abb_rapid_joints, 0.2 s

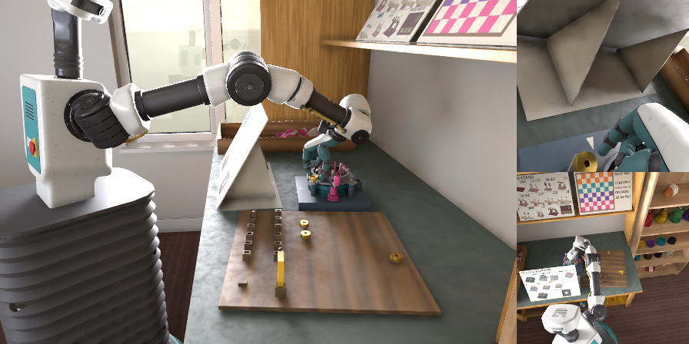R joints -56 142 53 15 80 52, 561 -371 93, 0 0 -100, -2 100 0, 17, tips 15 24 124, 15 69 125, 6 43 74, -10 40 66, -21 39 60. Torso joints 237. Base. Camera -241 -1035 477, 62 71 -34, 75 -66 -2
MoveAbsJ [-56.0,142.2,53.0,14.7,80.0,51.5], vmax, fine, tool0;
g_MoveTo 16.9;
Set_thumb [15.1,24.3,124.5];
Set_index [15.3,68.9,124.9];
Set_middle [5.8,43.4,74.1];
Set_ring [-9.9,40.0,66.0];
Set_little [-21.3,39.2,59.5];
Set_torso [237.0];
Set_base [0.0,0.0,0.0];

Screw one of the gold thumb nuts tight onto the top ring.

MoveAbsJ [-53.9,142.6,57.4,14.2,77.1,52.2], vmax, fine, tool0;
g_MoveTo 16.8;
Set_thumb [15.0,24.2,124.4];
Set_index [15.1,69.2,124.9];
Set_middle [5.7,43.3,74.1];
Set_little [-21.1,39.2,59.6];
Set_base [0.1,0.1,0.0];
